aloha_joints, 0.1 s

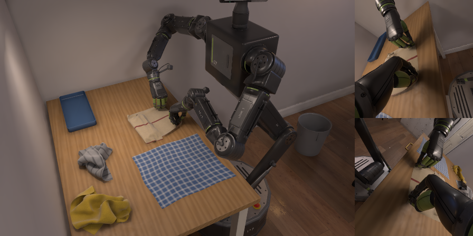R joints 43 79 -76 120 102 -43 -67, 284 -246 794, 1 1 -100, 2 100 1, 0, tips 14 36 123, 21 46 124, 6 47 125, -13 47 121, -27 49 109. L joints 40 19 -85 123 23 -71 32, 257 -88 794, 1 0 -100, -42 91 -1, 0, tips 17 -54 121, 21 -61 124, 5 -43 124, -13 -51 122, -28 -53 109. Torso joints 411. Base. Camera 715 949 1672, -31 -73 -60, -91 42 -4
[0.700, 0.333, -1.485, 2.140, 0.407, -1.235, 0.550, 0.00, 0.017, -0.054, 0.121, 0.021, -0.061, 0.124, 0.005, -0.043, 0.124, -0.013, -0.051, 0.122, -0.028, -0.053, 0.109, 0.742, 1.380, -1.334, 2.094, 1.783, -0.759, -1.161, 0.00, 0.014, 0.036, 0.123, 0.021, 0.046, 0.124, 0.006, 0.047, 0.125, -0.013, 0.047, 0.121, -0.027, 0.049, 0.109, 0.411, 0.000, 0.000, 0.000]

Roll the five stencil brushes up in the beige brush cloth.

[0.697, 0.340, -1.484, 2.139, 0.412, -1.225, 0.548, 0.00, 0.019, -0.076, 0.107, 0.021, -0.049, 0.120, 0.005, -0.037, 0.120, -0.013, -0.051, 0.122, -0.028, -0.053, 0.109, 0.740, 1.375, -1.336, 2.089, 1.783, -0.758, -1.162, 0.00, 0.019, 0.066, 0.109, 0.019, 0.029, 0.116, 0.005, 0.037, 0.119, -0.013, 0.048, 0.121, -0.027, 0.049, 0.109, 0.411, 0.000, 0.000, 0.000]
